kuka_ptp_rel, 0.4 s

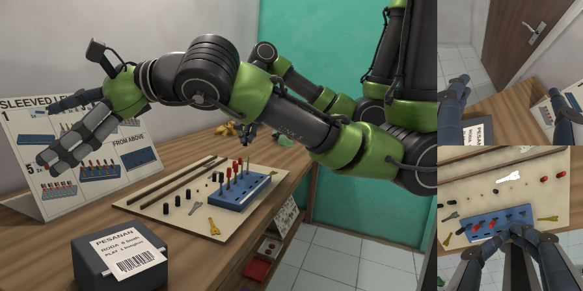R joints -16 1 120 37 -100 128, 434 -49 156, 0 0 -100, -14 -99 0, 0, tips 0 -8 146, 12 9 146, -12 11 147. L joints 36 -12 128 46 -48 85, 509 474 260, 65 57 -50, 75 -58 32, 126, tips 0 75 145, 12 -74 147, -12 -74 147. Torso joints 647. Base. Camera 109 739 364, 44 -86 -27, -88 -47 4

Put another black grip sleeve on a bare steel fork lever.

R: PTP_REL {A1 0.04, A2 -0.12, A3 -0.16, A4 -0.01, A5 0.20, A6 -0.20}
R: GRIP(0.0)
